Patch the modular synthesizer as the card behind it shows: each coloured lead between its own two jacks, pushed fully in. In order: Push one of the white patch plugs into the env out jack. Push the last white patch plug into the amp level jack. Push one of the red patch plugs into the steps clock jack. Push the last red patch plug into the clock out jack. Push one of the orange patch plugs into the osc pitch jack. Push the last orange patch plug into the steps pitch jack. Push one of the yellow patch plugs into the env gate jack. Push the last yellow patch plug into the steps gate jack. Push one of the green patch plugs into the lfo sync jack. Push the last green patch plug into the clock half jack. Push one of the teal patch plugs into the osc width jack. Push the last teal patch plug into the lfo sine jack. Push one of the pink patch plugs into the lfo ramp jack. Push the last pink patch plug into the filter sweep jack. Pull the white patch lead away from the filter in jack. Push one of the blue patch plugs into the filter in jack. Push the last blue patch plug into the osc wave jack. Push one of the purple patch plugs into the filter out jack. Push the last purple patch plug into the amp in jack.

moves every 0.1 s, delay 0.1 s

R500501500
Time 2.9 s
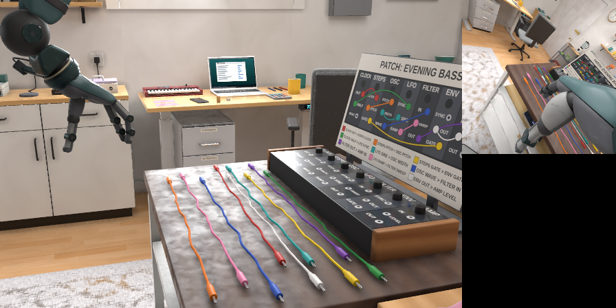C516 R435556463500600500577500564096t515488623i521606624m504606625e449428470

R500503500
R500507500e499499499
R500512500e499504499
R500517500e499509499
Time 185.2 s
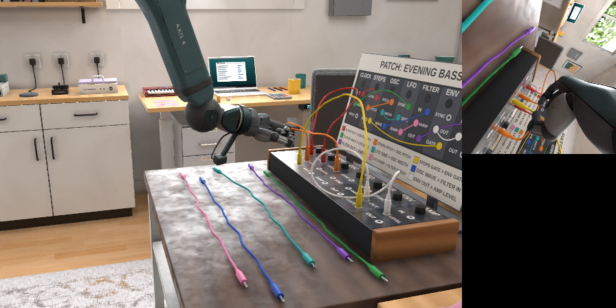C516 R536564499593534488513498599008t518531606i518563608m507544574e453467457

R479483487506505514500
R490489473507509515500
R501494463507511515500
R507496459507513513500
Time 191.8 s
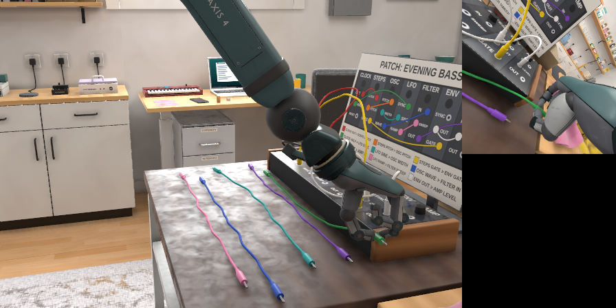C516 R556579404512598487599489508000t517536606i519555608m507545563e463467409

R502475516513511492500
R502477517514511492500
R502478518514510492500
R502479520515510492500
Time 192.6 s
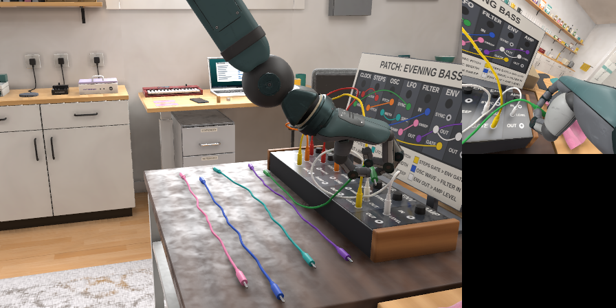C516 R558559421534592521592473471000t517536606i519555608m507545563e457455415

R503489527517506493500
R504490529517506493500
R504491530517505493500
R504493531517504493500
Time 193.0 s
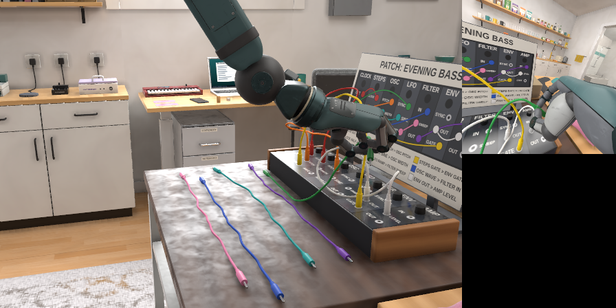C516 R560554433545581538586473456000t517536606i519555608m507545563e456453419

R504495533518504494500
R504497534519503495500
R504498534519502495500
R505499534518502495500
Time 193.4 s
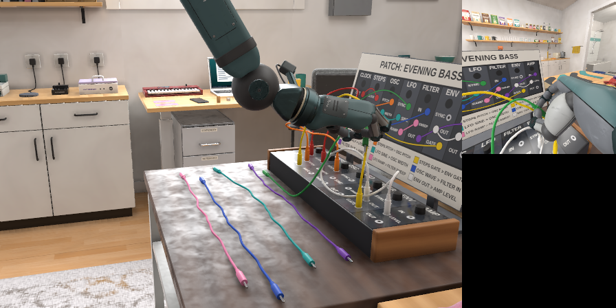C516 R562551447553564555581480445000t517536606i519555608m507545563e457456424

R505500534519501495500
R505502533519501496500
R504504532519501496500
R504508532519500497500
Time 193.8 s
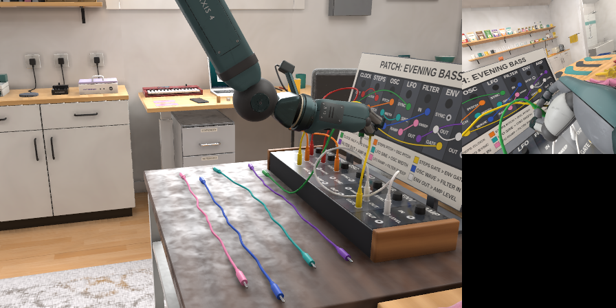C516 R564550461558544569579491440000t517536606i519555608m507545563e460461430

R504514529519500497500
R503527522517500497500
R502539514514501498500t501505498i501494497
R501540508510500499500
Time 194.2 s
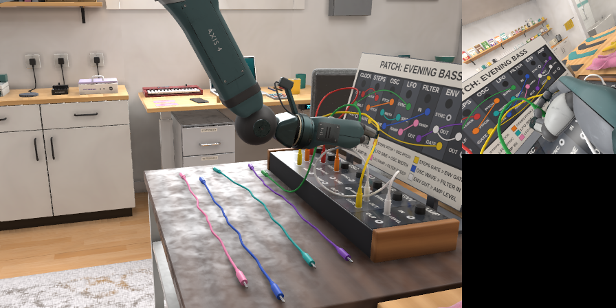C516 R565557472559523577579503438000t517536606i519555608m507545563e463473436

R501533503i501495497
R500523500502500500500
R500515499
R500508500
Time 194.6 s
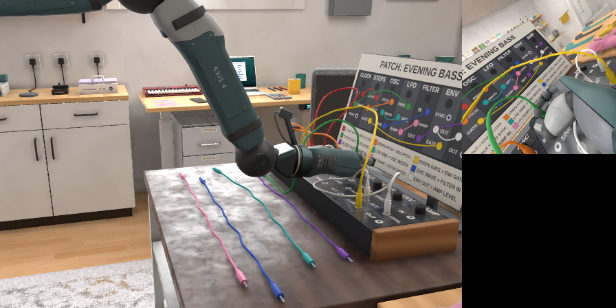C516 R566568474560517578579507439000t517536606i519555608m507545563e466487438

R500505500
hold
hold
hold
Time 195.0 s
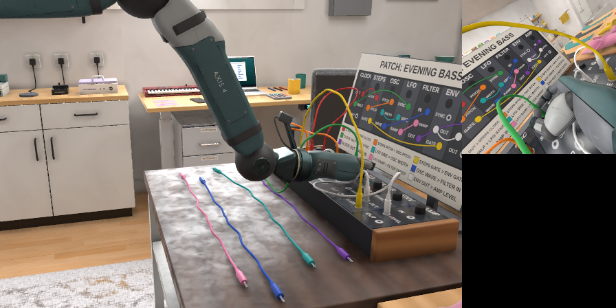C516 R566570474560518578579507439000t517536606i519555608m507545563e467488438

hold
hold
Rt501507497i502492496m500500501
Rt501509496i502491495
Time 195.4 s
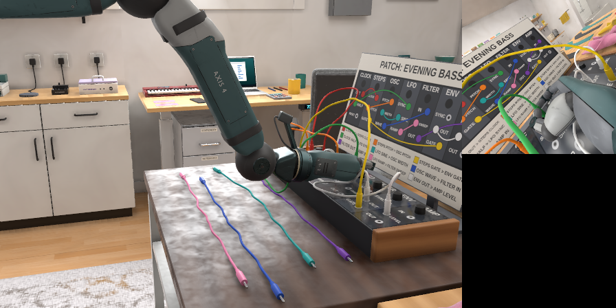C516 R566570474560518578579507439000t517536606i519555608m507545563e467488438

hold
Ri501491494
Rm500500499
hold
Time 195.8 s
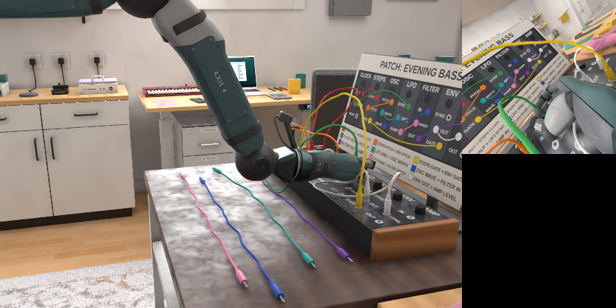C516 R566570474560518578579507439000t517536606i519555608m507545563e467488438

hold
hold
hold
hold
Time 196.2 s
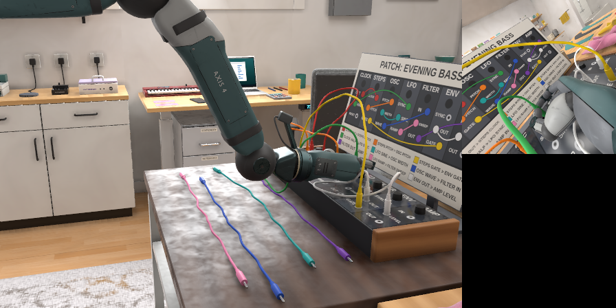C516 R566570474560518578579507439000t517536606i519555608m507545562e467488438

hold
hold
R501503500500500504500
R501506500500501508500
R501506500500501507500
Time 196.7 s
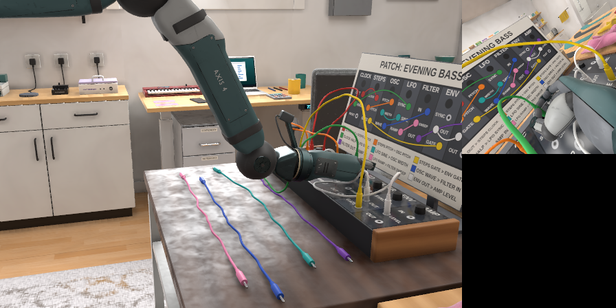C516 R566570474559520578578510438000t517536606i519555608m507545562e467488438

R500506500
R500506500500500501500
R500506500
R500504499
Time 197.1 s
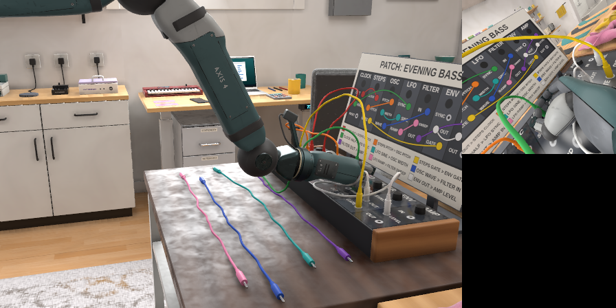C516 R566573474558523578577514438000t517536606i519555608m507545562e467487438

R499503499t502510495i502489494
R498502499i501490494
R498502499t501509495
R498502498495499500500
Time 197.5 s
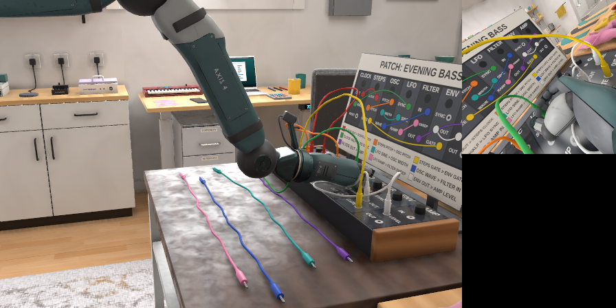C516 R565573474558523578577514438000t518536606i518555609m507545562e467487438

R498502498489497499500t502511495i503488493
R498502498487497499500t502513493i503487491
R498502498487497499500t502516492i504485490
R498502498491498500500t502518490i504483488
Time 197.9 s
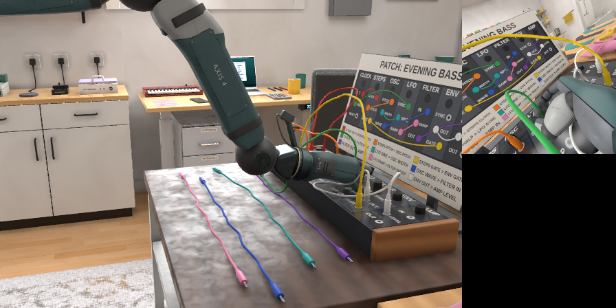C516 R565574473556533576580504440000t518536606i519555609m507545562e466486438

R499501499496499500500t502520488i504481486
Rt502521487
R499502500
Ri504480486
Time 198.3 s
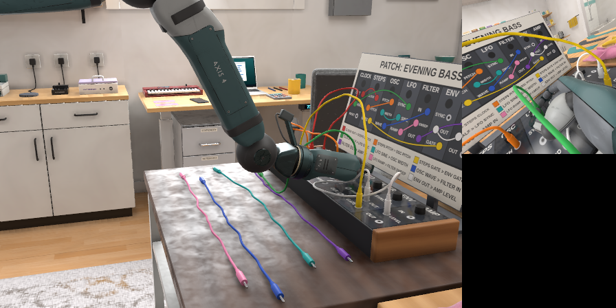C516 R564574473555537575581500441000t519537607i519555609m507545562e466484437

hold
hold
hold
hold
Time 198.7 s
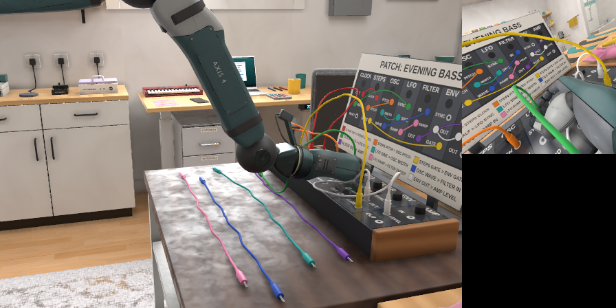C516 R564574473555537575581500441000t519537607i519555609m507545562e466484437

hold
hold
R499503499
R499505499
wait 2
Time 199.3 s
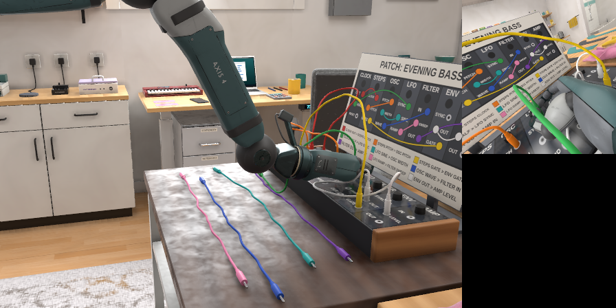C516 R564574472555537575581500441000t519537607i519555609m507545562e466485437

R500502500
hold
hold
hold
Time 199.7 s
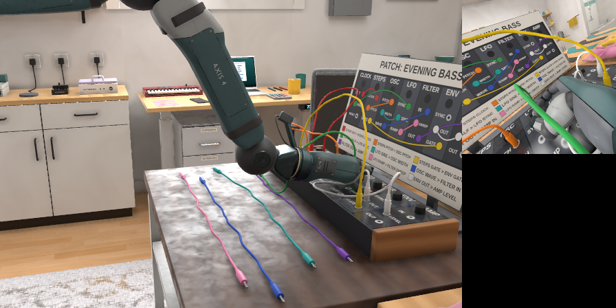C516 R564575472555537575581500441000t519537607i519555609m507545562e466485437

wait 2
R499504500
R499507500t502522485i505479484
R499509500
R499511500i505478483
R499512500
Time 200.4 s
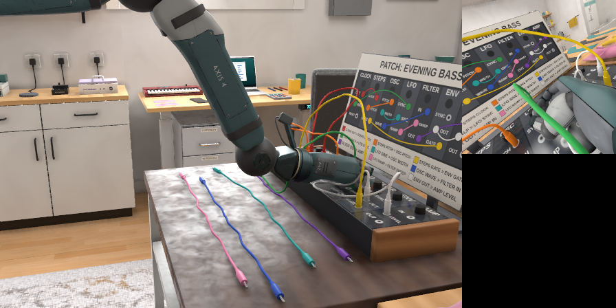C516 R564575473555537575581499441000t519537607i519555609m507545562e467486438

R498514500
R498516500
R498516500
R499513500
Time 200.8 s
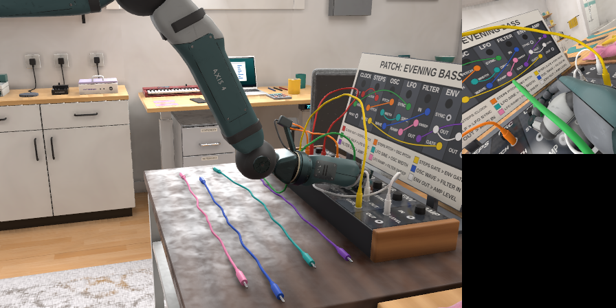C516 R564577472555537575581499441000t521537606i519555609m507545562e467488438

hold
R499513500500500502500
hold
hold
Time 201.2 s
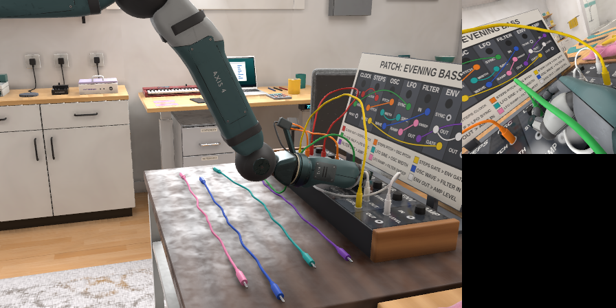C516 R564577472555536575581499441000t521537606i519555609m507545562e467489438

R500507500t499520488i504481486m500500501
R500501500t498511494i502490492m500499505
R500500500t497500499i500502497m500498508
Rt497496500i499507499m500500507
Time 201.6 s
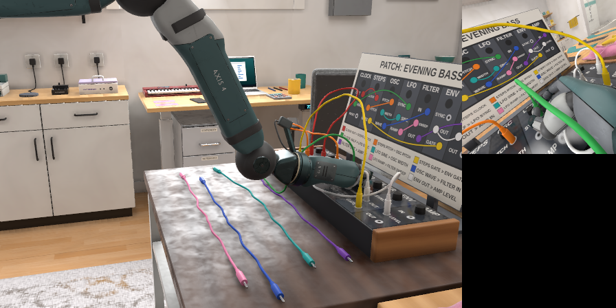C516 R564577472555537575581499441000t520537606i519555609m507544564e467487438

Rt498495500i499507499m499500508
R501501501t498496500i499506500m499501508
R501498501i500502500m499501505
R500496501t500500501m500501504
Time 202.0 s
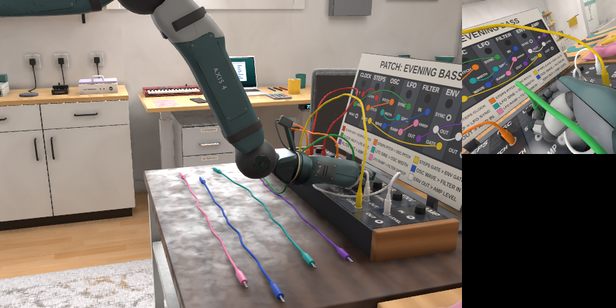C516 R564577472555537575581500441006t518532606i518562607m506543574e467487437

Rt500501500i500499500
Rm500500501
hold
hold
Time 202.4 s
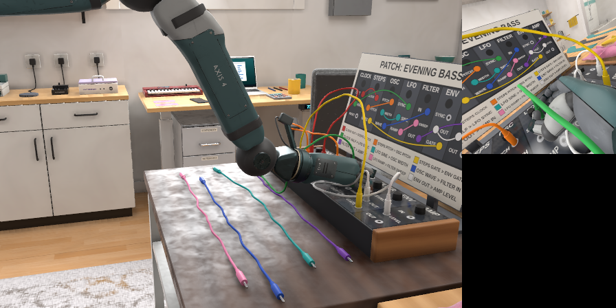C516 R564576472555537575581500441006t517532606i518562607m506544578e467486437

R499493499m500500499
R498485497499500500500t500493500i499506500
R494477491497500501500t498483504i497518503m500499498
R489475486494500502500t498481511i497525515m500499498
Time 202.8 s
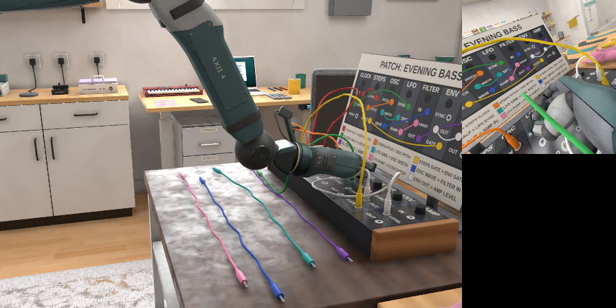C516 R564571471555538574580500441011t517529606i518565608m506544577e466483437

R483475481490499503500t498479517i498518517
R480478479487498504500t502485514m500500499
R479483486485496505500t500491507i500504504
R479489498484493506500
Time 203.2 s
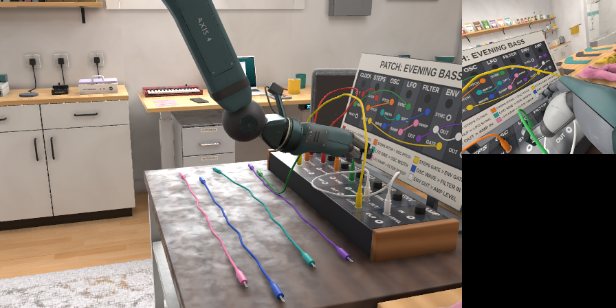C516 R556561463552551568581494442045t516505624i515587625m506543575e462467433

R480493509484491506500t499499500
R481495515484490505500
R481497519485489505500t499499500
R482498521485488505500
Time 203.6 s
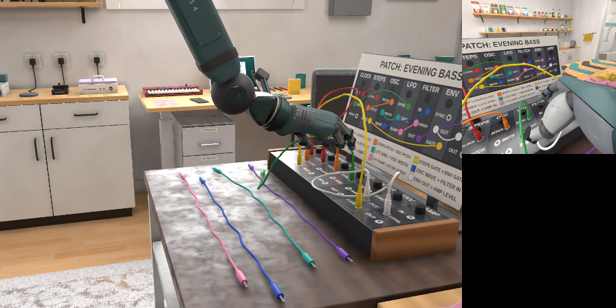C516 R548559466539570560589488455048t516504624i515590625m506543575e456456433

R483499524486487505500
R483499525486487505500
R483500526487487504500
R484500526487486504500
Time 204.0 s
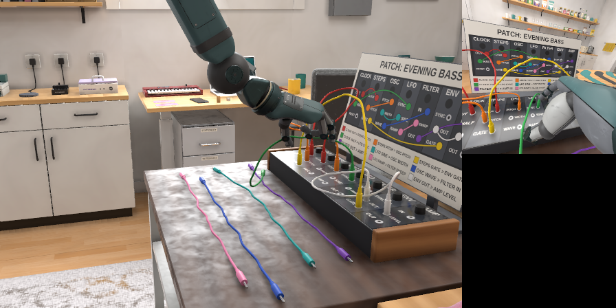C516 R540558475524583550596487475048t515503624i515590625m506543575e451450437

R484500527487486504500
R484500527488486503500
R484501527488486503500
R484502528488485503500
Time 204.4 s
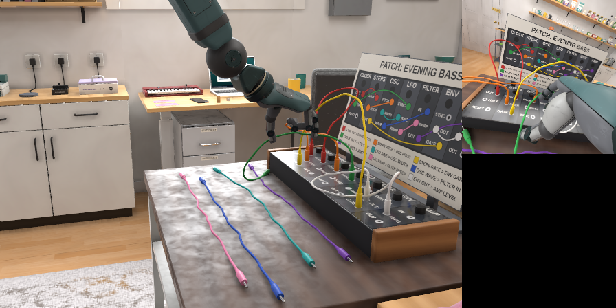C516 R532559485511592538599489497049t515503624i515590625m506543575e448448441

R484502528489485503500
R483503528489485503500
R483503529489484503500
R483505529489484502500
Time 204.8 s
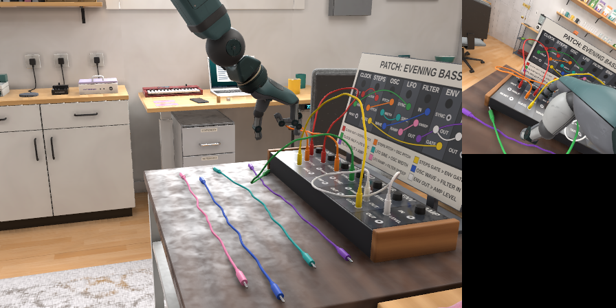C516 R525559495501597523598495520049t515503624i515590625m506543575e445447446

R482506530490484502500
R481508531491484502500
R479513532492485502500
R479518533493486501500
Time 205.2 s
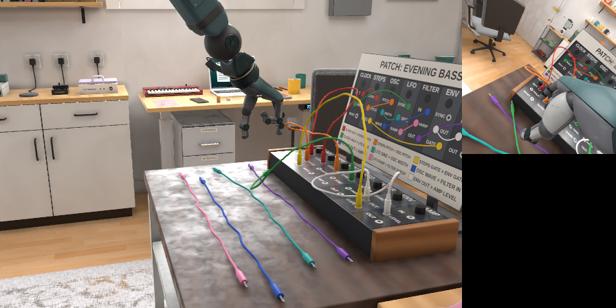C516 R518562507495600508591501543049t515503624i515590625m506543575e443449452

R482521528496489501500
R486520521498493500500
R490515514
R494510509500499500500
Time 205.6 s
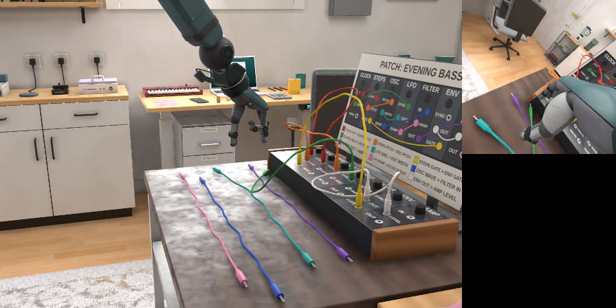C516 R511570517493600501584505555049t515503624i515590625m506543575e443454459

R497506505
R498504503500500500500
hold
hold
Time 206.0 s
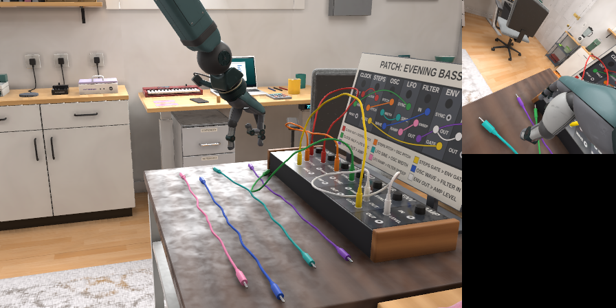C516 R509572519493600502583505555049t515503624i515590625m506543575e443456461

hold
R502501498502503500500
R504501495505508501500
R505501492508512501500
R506501490510514502500
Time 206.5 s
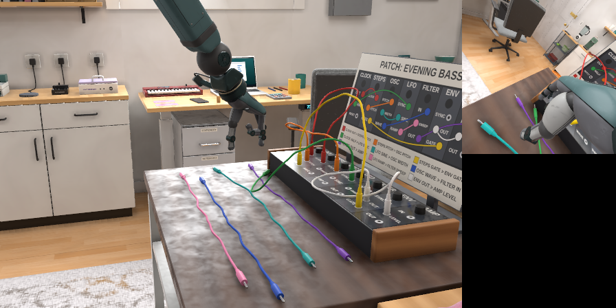C516 R510572518492600505586504551049t515503624i515590625m506543575e443456461

R507501489510516502500
R508504489510515502500
R506513492508511501500
R503524496504506501500
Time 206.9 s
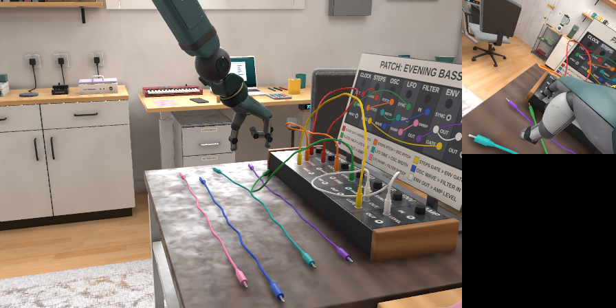C516 R513572515492597521595501532049t515503624i515590625m506543575e444455458

R501530498
R501531499
R500527499
R500522499
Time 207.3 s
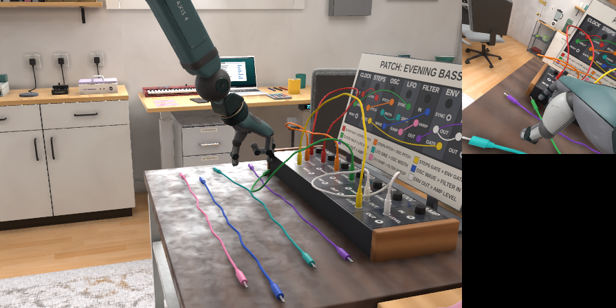C516 R513583514492597525596501527049t515503624i515590625m506543575e448463460

R497514499
R495506498
R492504498500500500500
R491504498i501497501
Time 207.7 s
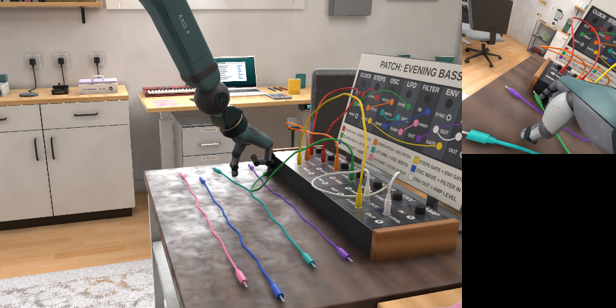C516 R513588513493597525596500527050t515503624i515593625m506543575e450466461

R492501499
R492500499500499500500
R496497500
R500494500500500500500t501501499i500498497
